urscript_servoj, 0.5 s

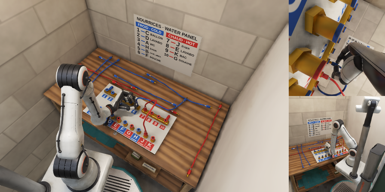R joints -8 39 138 65 -89 -59, 587 -133 89, 36 -90 -24, 92 38 -3, 0, tips 25 51 154, 26 80 157, 9 64 88, -15 62 79, -32 60 72. Torso joints 589. Base. Camera -95 -352 1124, 58 14 -80, 24 -97 0
servoj([-0.1348, 0.6784, 2.4036, 1.1272, -1.5559, -1.0273])
rq_move(255)
set_thumb([0.025, 0.051, 0.154])
set_index([0.026, 0.080, 0.157])
set_middle([0.009, 0.064, 0.088])
set_ring([-0.015, 0.062, 0.079])
set_little([-0.032, 0.060, 0.072])
set_torso([0.589])
set_base([0.000, 0.000, 0.0000])

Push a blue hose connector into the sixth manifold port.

servoj([-0.1340, 0.6859, 2.3997, 1.1267, -1.5575, -1.0245])
set_thumb([0.027, 0.069, 0.145])
set_index([0.029, 0.064, 0.147])
set_middle([0.009, 0.064, 0.089])
set_little([-0.031, 0.060, 0.072])
